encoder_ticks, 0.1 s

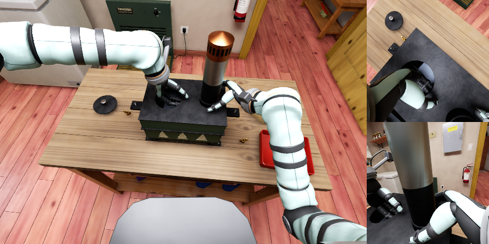R joints 15 13 -6 126 62 -87 75, 455 -86 188, 8 78 -62, 100 -9 1, 74, tips 13 -4 104, 20 83 105, 5 83 105. L joints 91 44 -88 98 118 -70 173, 464 -1 172, -8 -80 -59, -6 -59 81, 19, tips 13 -23 104, 20 -56 105, 5 -55 105. Torso joints 267. Base. Camera 117 0 599, 52 -1 -85, -1 -100 0
2222,2192,1978,3478,2748,1057,2898,74,13,-4,104,20,83,105,5,83,105,3085,2551,1051,3166,3394,1255,4013,19,13,-23,104,20,-56,105,5,-55,105,267,0,0,2048

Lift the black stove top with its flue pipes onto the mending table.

2223,2193,1978,3476,2750,1052,2903,73,13,-4,104,20,83,105,3,82,105,3092,2544,1044,3162,3395,1262,4014,20,13,-23,105,20,-56,105,5,-56,106,266,0,0,2048
